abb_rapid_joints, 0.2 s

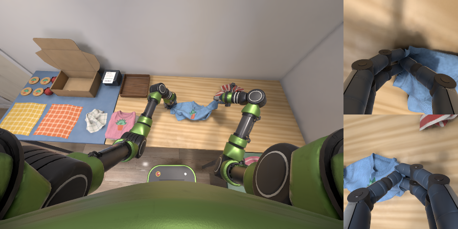R joints 26 4 113 59 -100 84, 541 -291 173, 46 14 -88, -12 -97 -21, 0, tips 0 -7 145, 12 4 147, -12 2 147. L joints -16 20 72 36 -73 114, 586 12 17, 0 0 -100, 23 -97 0, 0, tips 0 8 144, 12 -3 146, -12 -2 146. Torso joints 667. Base. Head 0 63. Camera 96 -1 852, 45 0 -89, 0 -100 0
T_ROB_R: MoveAbsJ [25.8,3.8,112.5,58.8,-99.9,84.2], vmax, fine, tool0;
T_ROB_R: g_MoveTo 0.0;
T_ROB_R: Set_thumb [0.0,-6.7,144.6];
T_ROB_R: Set_index [11.5,3.9,146.5];
T_ROB_R: Set_middle [-11.5,2.3,146.6];
T_ROB_L: MoveAbsJ [-15.9,19.9,71.7,35.9,-72.8,114.0], vmax, fine, tool0;
T_ROB_L: g_MoveTo 0.0;
T_ROB_L: Set_thumb [0.0,8.3,144.0];
T_ROB_L: Set_index [11.5,-3.5,146.2];
T_ROB_L: Set_middle [-11.5,-2.1,146.0];
Set_torso [666.7];
Set_base [0.0,0.0,0.0];
Set_head [0.0,63.0];

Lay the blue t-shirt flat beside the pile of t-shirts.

T_ROB_R: MoveAbsJ [25.7,3.9,112.7,58.9,-99.6,84.2], vmax, fine, tool0;
T_ROB_R: Set_thumb [0.0,22.0,126.6];
T_ROB_R: Set_index [11.5,-19.9,132.9];
T_ROB_R: Set_middle [-11.5,-21.3,132.4];
T_ROB_L: MoveAbsJ [-15.7,18.9,74.5,35.7,-74.0,113.9], vmax, fine, tool0;
T_ROB_L: Set_thumb [0.0,-19.1,127.5];
T_ROB_L: Set_index [11.5,18.3,133.4];
T_ROB_L: Set_middle [-11.5,20.0,132.8];
